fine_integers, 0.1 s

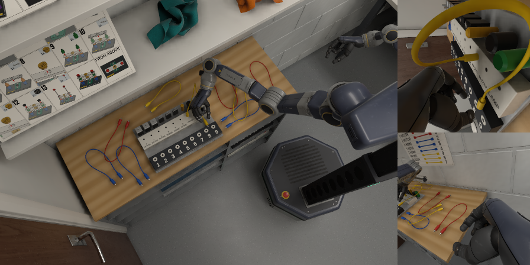R 382 -12 210, -36 68 -64, 88 47 0, 11, tips 15 28 124, 15 65 126, 6 43 74, -10 40 66, -21 39 60. L 322 589 77, -74 -15 -66, 19 -98 0, 12, tips 15 -28 124, 15 -66 125, 6 -44 74, -10 -41 66, -21 -39 59. Base. Camera -181 776 1444, 31 -10 -95, -29 -96 1
38190,-1190,21015,-11953,-20043,-5625,1108,1492,2834,12433,1518,6537,12550,639,4348,7408,-986,4012,6592,-2135,3902,5963,32165,58893,7684,27765,2704,-12587,1152,1471,-2823,12441,1489,-6589,12549,639,-4361,7430,-958,-4052,6612,-2102,-3935,5918,0,0,0

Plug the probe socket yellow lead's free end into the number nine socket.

38208,-1183,21004,-11952,-20041,-5627,1141,1503,2846,12435,1459,6562,12552,661,4347,7406,-1027,4020,6599,-2112,3905,5972,32062,58590,6095,27712,2819,-12582,1113,1480,-2810,12444,1473,-6555,12544,632,-4379,7442,-959,-4053,6613,-2167,-3941,5866,-4,9,0
